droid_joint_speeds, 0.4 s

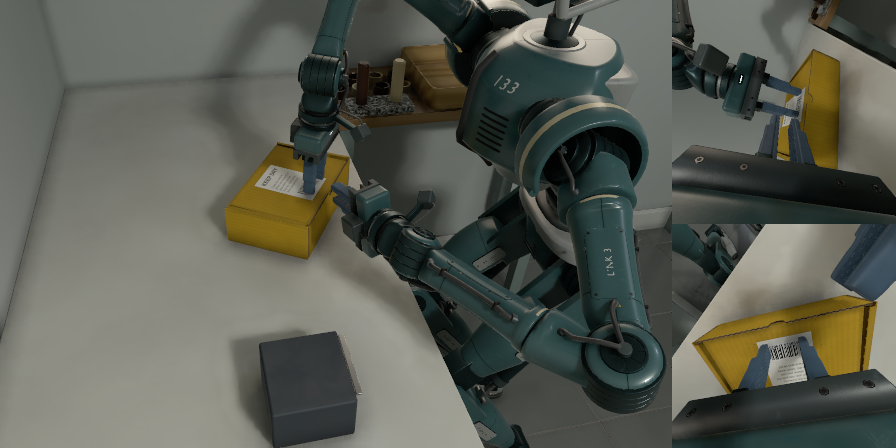R joints 126 5 -123 95 -55 64 96, 426 7 90, 5 -3 -100, 42 91 -1, 40. L joints 30 73 -48 133 131 -12 -148, 390 100 122, 41 -90 -13, -15 7 -99, 14. Torso joints 255. Base. Camera 508 917 718, -11 -77 -62, -99 11 3

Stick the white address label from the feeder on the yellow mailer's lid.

[0.02, 0.01, 0.02, -0.02, 0.02, 0.04, -0.02, 0.64, 0.00, 0.00, 0.00, 0.00, 0.00, 0.00, 0.00, 0.87, 0.000, 0.000, 0.000, 0.000]
